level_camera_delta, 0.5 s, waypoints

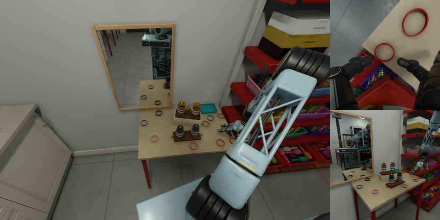R 528 910 612, -2 100 0, -74 -1 67, 57, tips 0 -41 166, 30 122 159, 0 39 168, -30 125 157. Base. Camera 956, 0 71 71, 100 0 0

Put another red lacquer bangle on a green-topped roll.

R499534499500499500501t500499500i500503497m500500500r500499500 B500500500
